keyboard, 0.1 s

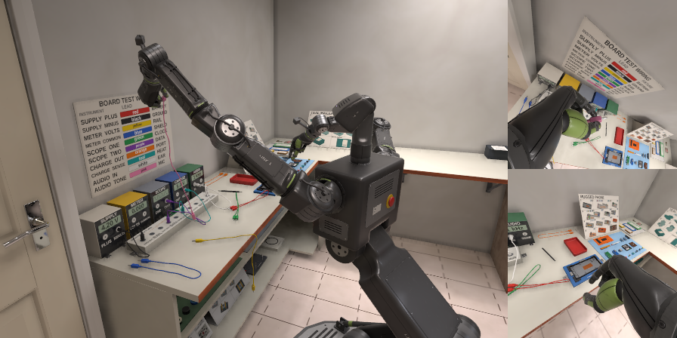R 170 436 1463, -40 91 -8, -21 -1 98, 10, tips 15 29 124, 15 65 126, 6 44 74, -10 41 66, -21 40 59. L -319 110 1126, 29 40 87, 84 -54 -3, 1, tips 15 -35 125, 16 -57 125, 7 -45 63, -11 -42 56, -22 -41 51. Base. Camera 665, -1 32 95, 100 2 0

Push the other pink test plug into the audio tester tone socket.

L> x1
